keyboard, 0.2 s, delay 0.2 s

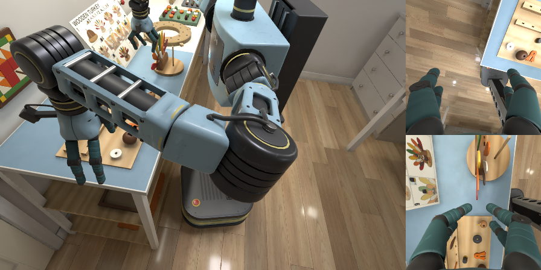R -211 485 921, 0 99 15, 99 2 -14, 23, tips 19 -10 131, 19 30 131, -19 38 131, -19 -38 131. L -195 396 280, 0 100 0, -11 0 99, 112, tips 19 66 131, 19 -66 131, -19 -66 131, -19 66 131. Base. Camera 1468, 6 75 65, 100 -8 0

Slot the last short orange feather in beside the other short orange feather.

R> a19 f11 s41 k1
